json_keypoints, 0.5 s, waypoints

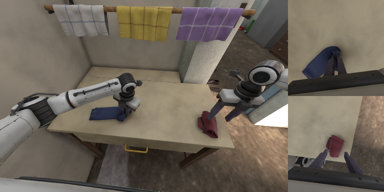R 443 -320 888, 0 1 -100, 0 -100 -1, 71. L 479 147 800, 7 16 -98, -40 -90 -18, 10. Base. Head 6 49. Camera 147 8 1341, 66 7 -75, 10 -100 0
{"right": {"points": [443.1, -321.0, 1007.7, 443.5, -275.0, 888.0, 443.1, -365.6, 887.4]}, "left": {"points": [470.6, 127.3, 918.1, 473.1, 133.3, 797.3, 485.3, 160.5, 802.7]}, "base": [0.0, 0.0, 0.000], "head": [0.099, 0.850]}

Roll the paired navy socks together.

{"right": {"points": [443.1, -321.2, 1007.1, 443.5, -275.2, 887.3, 443.1, -365.8, 886.8]}, "left": {"points": [479.2, 149.9, 934.0, 475.7, 138.9, 813.9, 484.1, 163.1, 814.2]}, "base": [0.4, 0.0, 0.000]}
